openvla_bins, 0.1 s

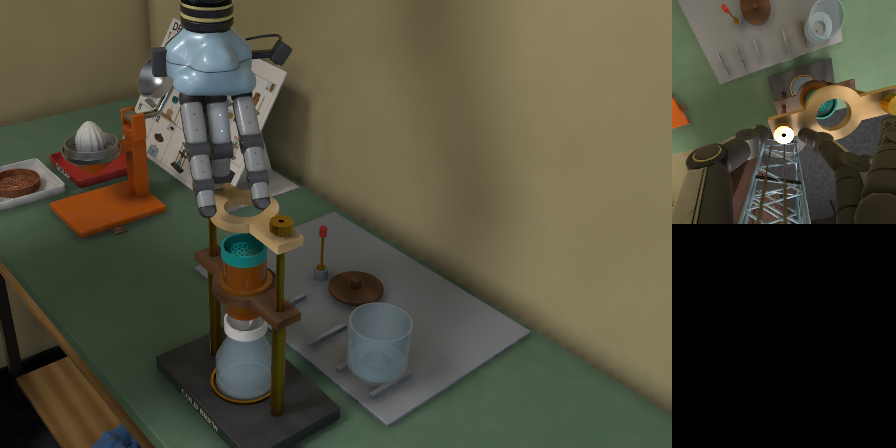R -158 -76 965, -6 86 51, 36 50 -79, 39, tips 0 -32 176, 30 122 159, 0 30 178, -30 115 165. Base. Camera 771, 6 -86 -51

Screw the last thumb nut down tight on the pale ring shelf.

128 128 128 131 92 107 64 128 128 128 128 128 128 128 128 128 128 128 128 128 128 128
